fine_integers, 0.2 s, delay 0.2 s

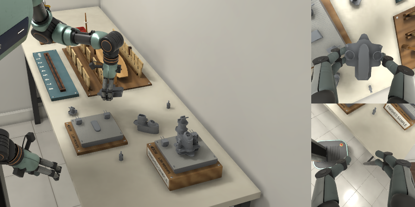R 300 -201 139, 25 55 -79, 97 -11 23, 57, tips 0 -38 145, 12 37 147, -12 37 147. L 297 378 109, -13 11 -99, -17 98 13, 71, tips 0 47 145, 12 -43 147, -12 -41 146. Base. Camera 880 -1172 1041, -21 83 -52, 97 25 1
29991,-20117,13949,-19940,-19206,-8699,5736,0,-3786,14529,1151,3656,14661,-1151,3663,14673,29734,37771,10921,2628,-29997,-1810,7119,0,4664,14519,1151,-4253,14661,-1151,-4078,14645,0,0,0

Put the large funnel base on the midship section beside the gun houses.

29985,-20112,13952,-19936,-19200,-8703,5745,0,-3762,14514,1151,3691,14664,-1151,3698,14677,29924,35157,11609,7154,-29717,-1151,5646,0,1571,13945,1151,-1753,14256,-1151,-1615,14168,-1,-11,-5
